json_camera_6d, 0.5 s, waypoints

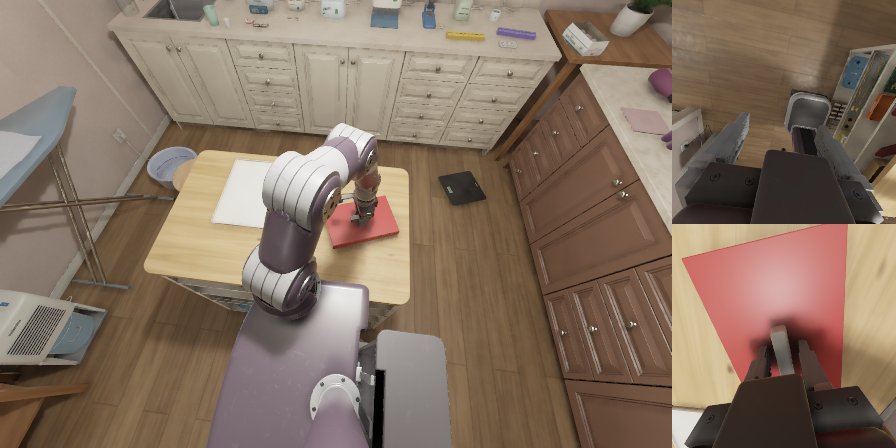R 94 -25 952, 0 47 88, 24 86 -45, 41. L -492 574 419, 0 47 88, 12 -87 47, 94. Base. Head -83 62. Camera 884, 0 -47 -88
{"right": {"position": [0.094, -0.025, 0.952], "rotation": [0.972, -0.209, 0.110, 0.236, 0.859, -0.454], "gripper": 0.041}, "left": {"position": [-0.492, 0.574, 0.419], "rotation": [-0.993, -0.106, 0.058, 0.121, -0.874, 0.470], "gripper": 0.094}, "base": [0.000, 0.000, 0.000], "head": [-1.449, 1.077]}

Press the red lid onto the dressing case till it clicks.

{"right": {"position": [0.093, -0.043, 0.916], "rotation": [0.972, -0.208, 0.110, 0.236, 0.859, -0.454], "gripper": 0.041}, "left": {"position": [-0.491, 0.573, 0.419], "rotation": [-0.993, -0.106, 0.058, 0.121, -0.874, 0.471], "gripper": 0.094}, "base": [0.000, 0.000, 0.000], "head": [-1.449, 1.077]}
